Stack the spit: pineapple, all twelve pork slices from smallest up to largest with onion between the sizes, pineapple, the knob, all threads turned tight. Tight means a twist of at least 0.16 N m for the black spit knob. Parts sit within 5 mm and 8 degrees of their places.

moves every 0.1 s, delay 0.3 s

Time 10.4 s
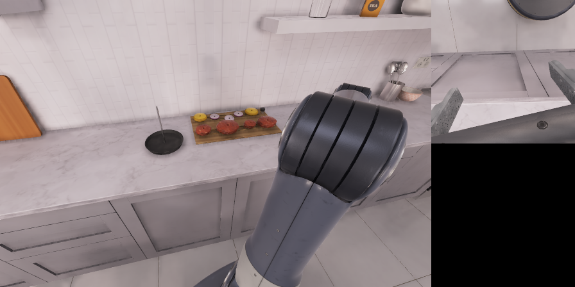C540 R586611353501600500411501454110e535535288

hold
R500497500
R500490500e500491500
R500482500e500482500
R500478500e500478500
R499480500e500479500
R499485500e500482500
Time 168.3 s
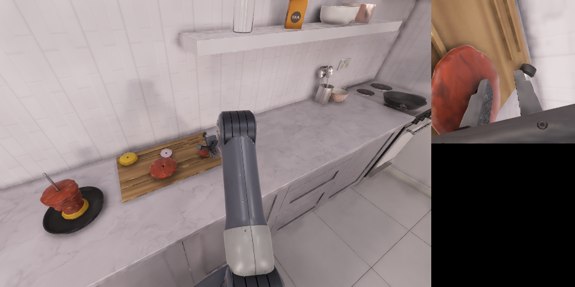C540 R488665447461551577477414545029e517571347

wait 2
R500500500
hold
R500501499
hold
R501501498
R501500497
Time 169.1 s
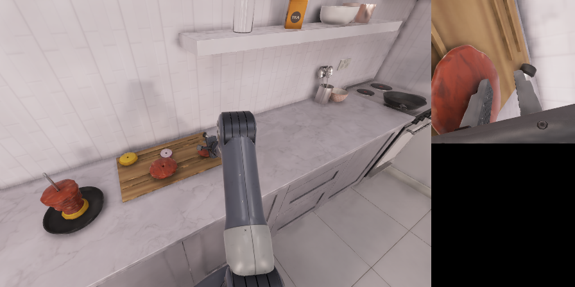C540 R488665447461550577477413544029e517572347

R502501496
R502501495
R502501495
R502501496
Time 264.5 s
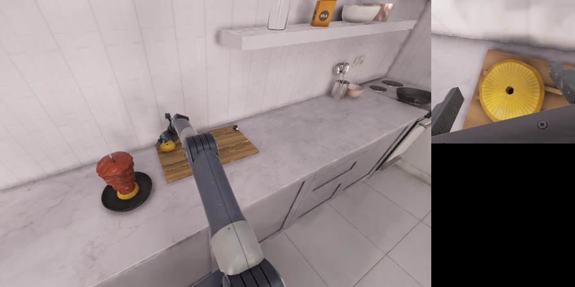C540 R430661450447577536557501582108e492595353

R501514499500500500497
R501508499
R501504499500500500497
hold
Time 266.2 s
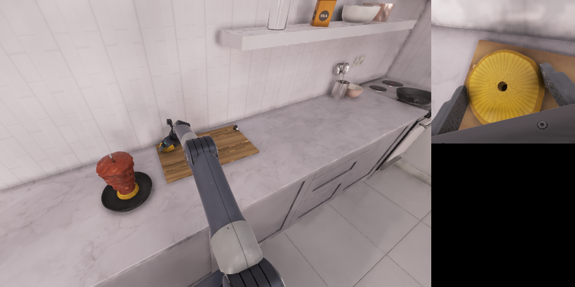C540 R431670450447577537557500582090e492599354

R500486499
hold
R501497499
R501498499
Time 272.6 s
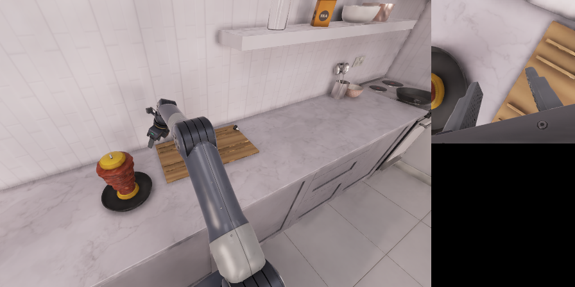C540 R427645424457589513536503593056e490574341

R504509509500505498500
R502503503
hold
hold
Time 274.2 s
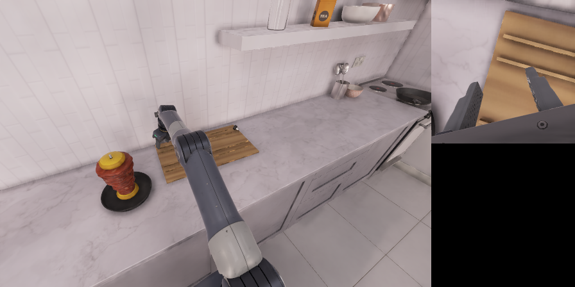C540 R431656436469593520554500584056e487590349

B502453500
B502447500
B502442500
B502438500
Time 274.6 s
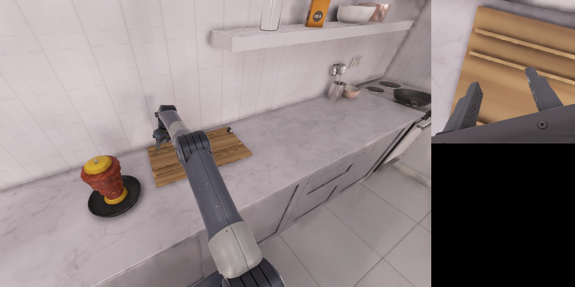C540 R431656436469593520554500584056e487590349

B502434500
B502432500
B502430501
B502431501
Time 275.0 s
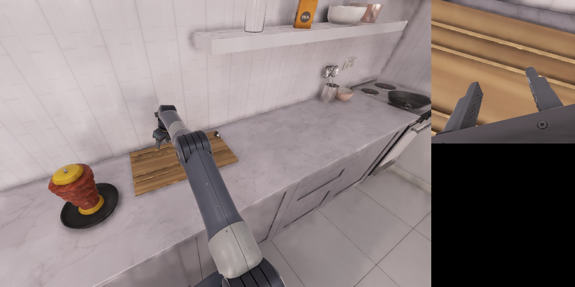C540 R431656436469593520554500584056e487590349

B502432500
B502434500
B502437500
B502440500
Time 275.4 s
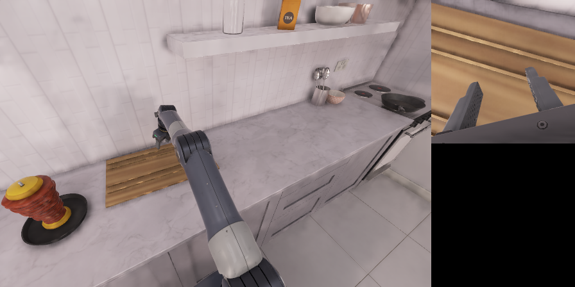C540 R431656435469593520554500584056e487590349

B501447500
B501453500
B501459500
B501466500
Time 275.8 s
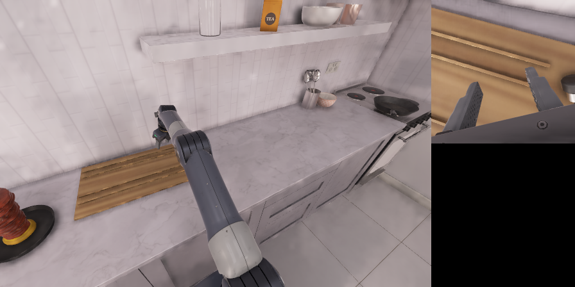C540 R431656435468593520554500584056e486590349

B501475500
B501483500
B501491500
hold
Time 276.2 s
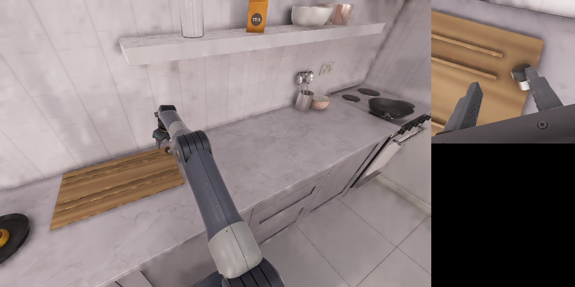C540 R431656435468593520554500584056e486590349

hold
hold
hold
R501500499
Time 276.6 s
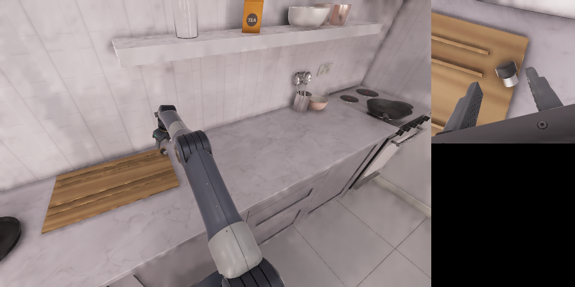C540 R431656435468593520554500584056e487590349

R502504500
R502509500
R502511500
R501509500
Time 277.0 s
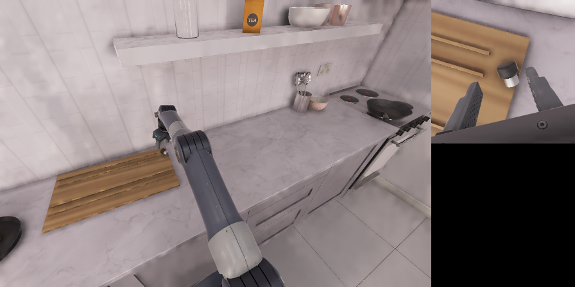C540 R431656435469593520554500584056e487590349

R501504500
hold
R501499499
hold
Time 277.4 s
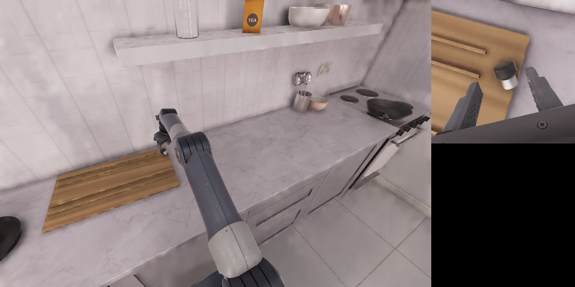C540 R431661436469593520554500584056e487592350

R500500500
R499505502500496500500
R497511504500492500497
R495515505
R494517503500498500494
R495515502
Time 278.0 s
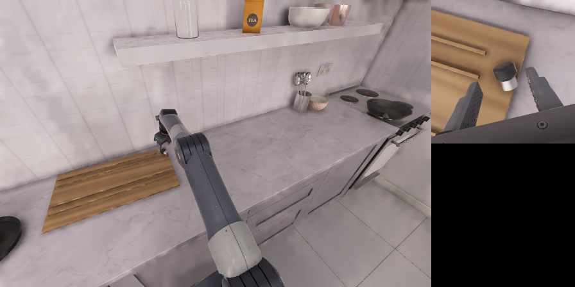C540 R431662437468593519552500585056e487594351

R497512501500500500494
R498508501
R499504501
R500502500
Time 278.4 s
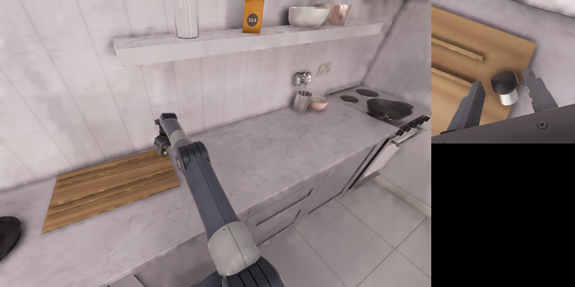C540 R428669438467593517548500588049e485605353

hold
R501499499501500501485
hold
R501498499500500500500
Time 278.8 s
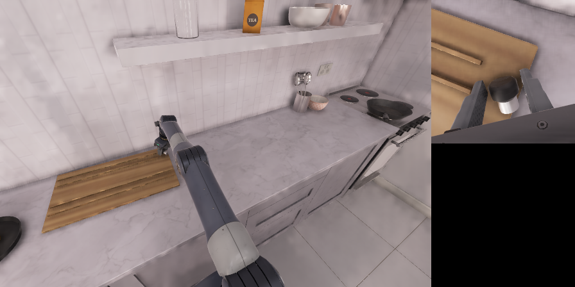C540 R427672439468593517548500588043e484609354

hold
hold
R502496499500500500496
R503493498
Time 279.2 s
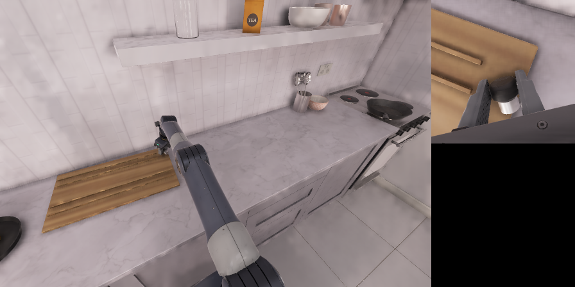C540 R427671439467593518548500588032e485607353

R505486497
R506481496
R507480496
R506483497
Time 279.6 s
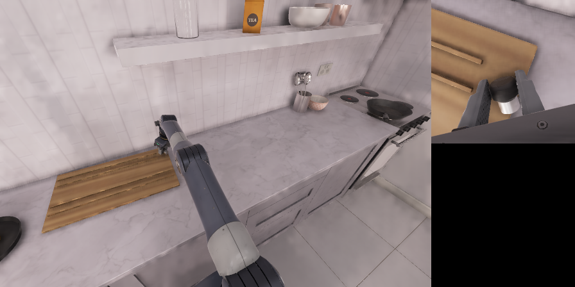C540 R428670439467593518548500588032e485606353

R503490498
hold
hold
R501499499
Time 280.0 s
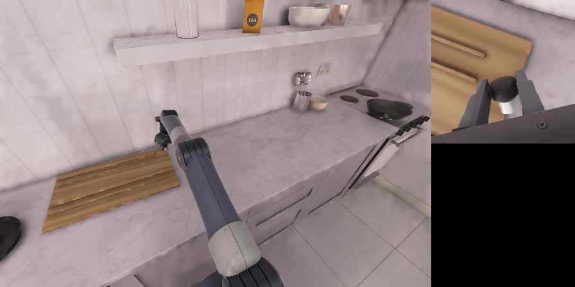C540 R430663438467593518548500588032e486598352

hold
R501496498500500501500
R502487493501498505500
R503475486503496511500
R503463477505493519500
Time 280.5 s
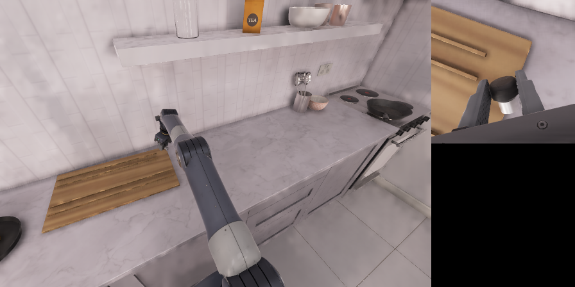C540 R430662437467593518548500588032e486598352

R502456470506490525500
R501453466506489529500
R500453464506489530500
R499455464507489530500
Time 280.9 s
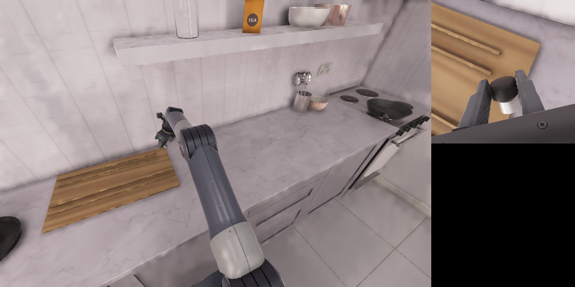C540 R431653432451585519542504591032e492580346

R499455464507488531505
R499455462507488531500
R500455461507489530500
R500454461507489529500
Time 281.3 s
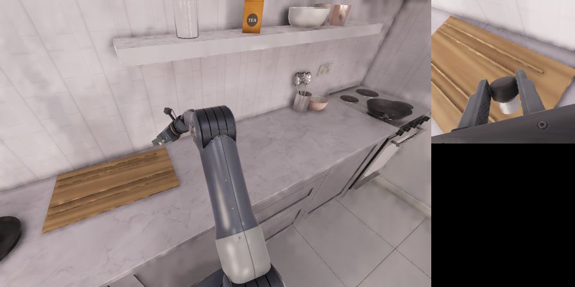C540 R431633416418555515523508597033e503563337

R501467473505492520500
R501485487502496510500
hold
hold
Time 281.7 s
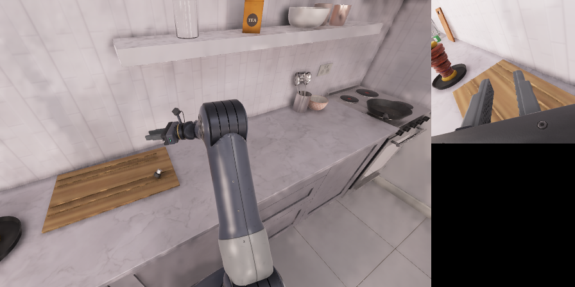C540 R430614400401513504504504600028e507557333

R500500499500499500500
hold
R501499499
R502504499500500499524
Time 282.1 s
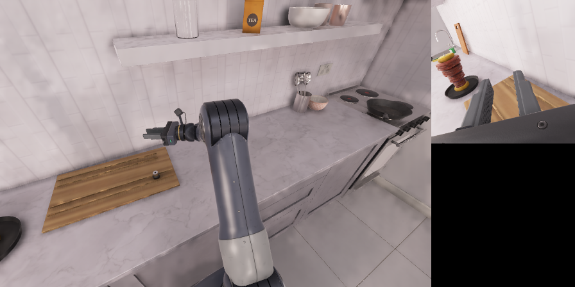C540 R431610397400505501501503600028e508557332

R503516498500500497500
R506531497501499494500
R510545496501498490500
R513555496501498488500
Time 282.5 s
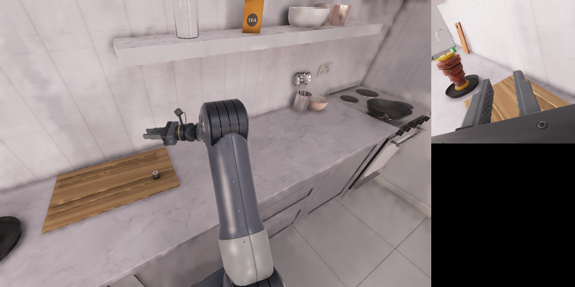C540 R431611397400506500500503600028e508557333

R514560495501498486500
R513560495501497485500
R509553496501497487500
R503544497501498490500
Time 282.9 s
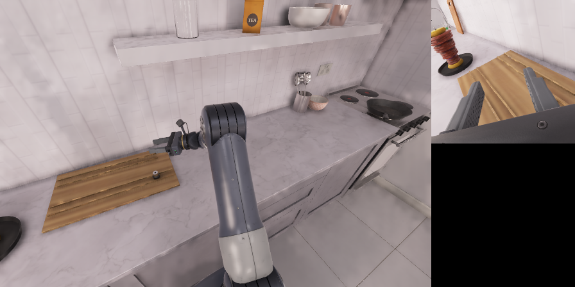C540 R434630396402519498498501600052e508562338

R498533497501499493500
R497520498501500496500
R499508499
R500500499500500499500
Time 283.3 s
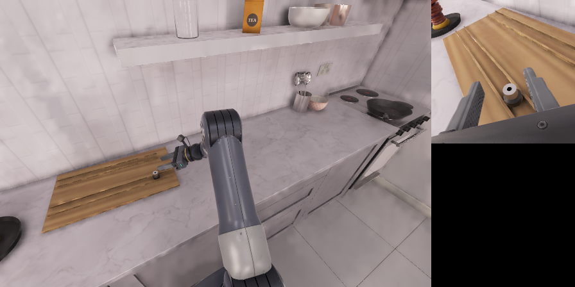C540 R438654395407537495495501600052e506570344

hold
hold
R496504499
R492509498500500500493
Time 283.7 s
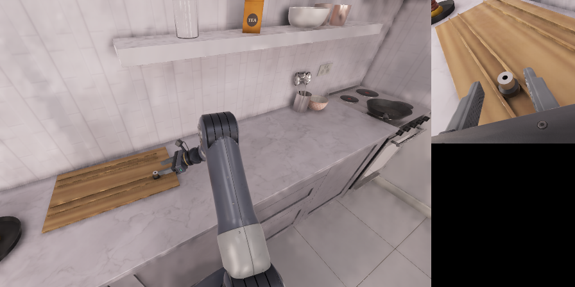C540 R437659395409540495495500600052e505572345

R488512498
R486512498500500500493
R487510499
R489508498501500500494
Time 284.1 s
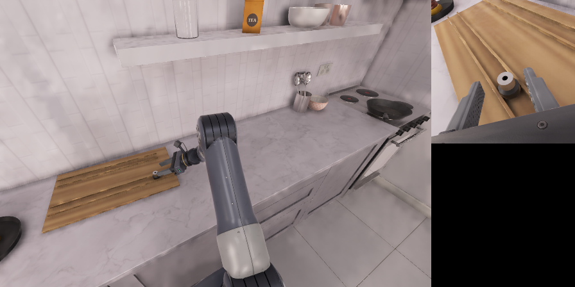C540 R435661394409541495495500600047e504573346

R493504499
R496502499
hold
hold
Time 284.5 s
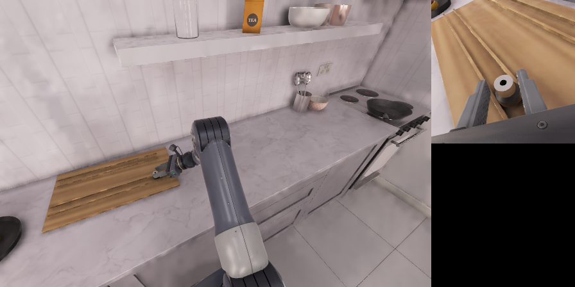C540 R429666394409541495494500600034e500577347

R501499499500500500483
hold
hold
hold
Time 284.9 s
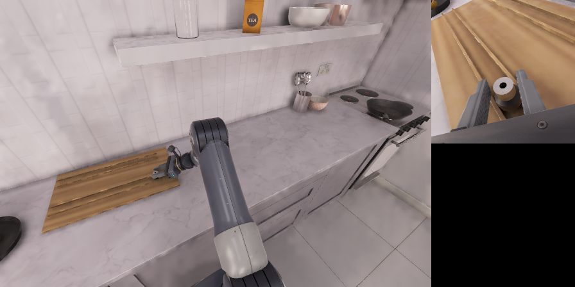C540 R428667394409541495494500600034e499578347

hold
R500497499500500500493
R500494499500500500504
R501490499
R501487500
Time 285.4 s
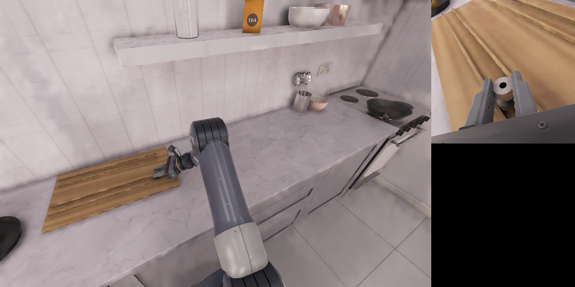C540 R428667394409541495494500600022e499578347

R501482500
R501480499
R501484499
R500491499
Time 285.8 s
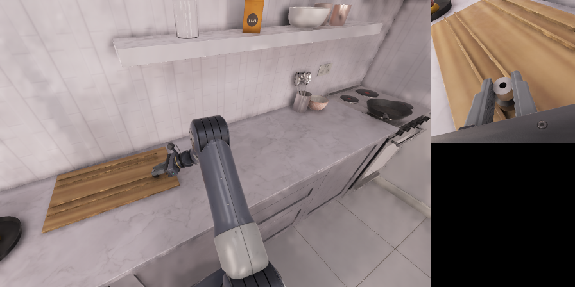C540 R428663394409541495494500600023e499575346

R500495500
hold
R501499499
hold
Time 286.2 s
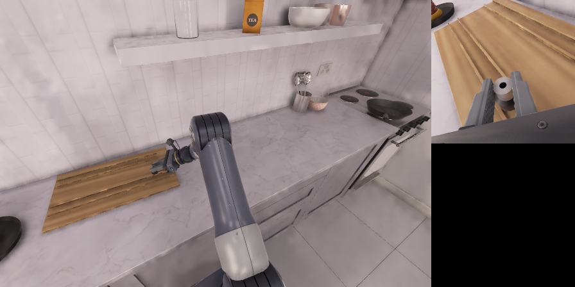C540 R428657394409541495495500600023e500571343

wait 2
R505498490501499492500
R509498481502499482500
R510499476503498477500
R509502476503497475500
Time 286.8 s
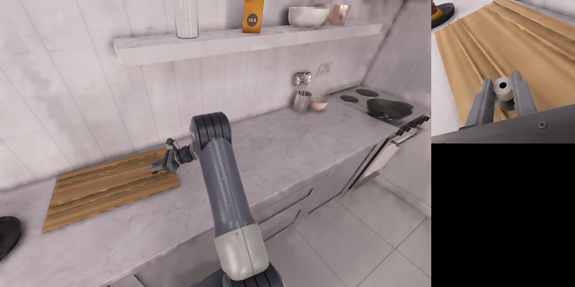C540 R428657393410543495494500600023e500571343

R507504477503497474500
R507505478504498474500
R506506479504498475500
R506506480503498475500
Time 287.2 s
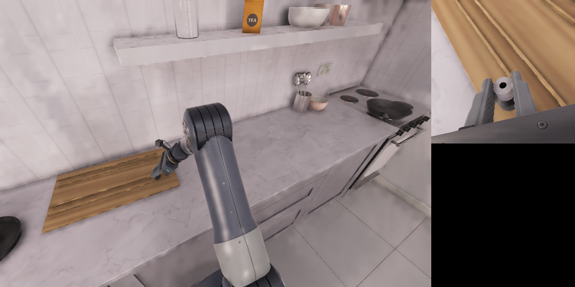C540 R432658384430571495491498600022e499560332

R506507480503497474500
R506507480503497474500
R505507482504498474500
R505507482504498474500
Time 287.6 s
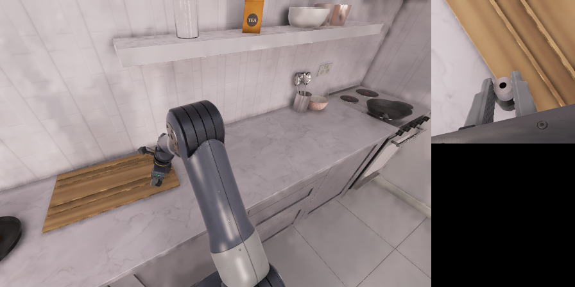C540 R434661375461592498487496599022e494554323

R505508482503498474500
R505509483503498474500
R505511483504498474500
R505512484504498475500
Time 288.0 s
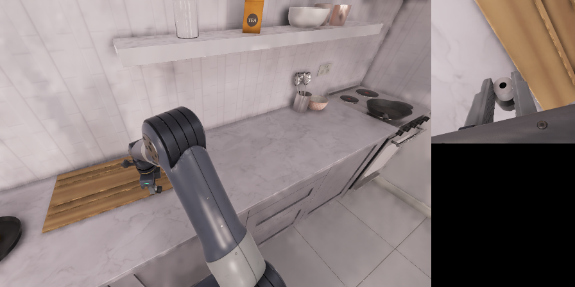C540 R436664367499600503482497598022e484555317

R505515487503498477500
R504515492502498482500
R503509496501499490500
R502502498501500497500
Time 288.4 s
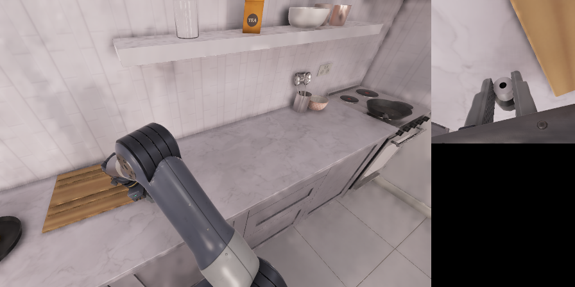C540 R438669360537593509479499598022e471563315

hold
hold
hold
hold
